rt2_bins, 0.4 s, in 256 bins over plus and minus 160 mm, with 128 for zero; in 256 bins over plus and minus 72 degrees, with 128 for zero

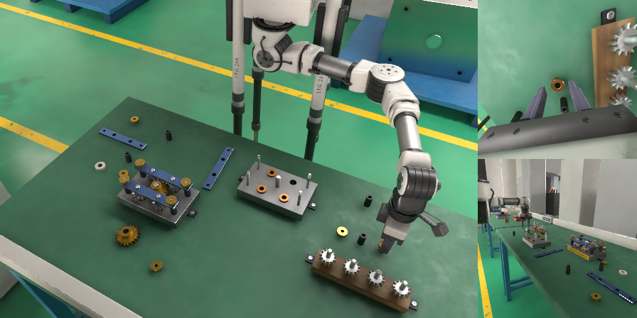R 700 428 48, 0 0 -100, 99 -16 0, 44. Base. Camera 1297 241 887, -65 -22 -73, -31 95 -1

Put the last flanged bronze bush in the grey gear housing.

0 129 127 121 128 128 128 153 128 128 128
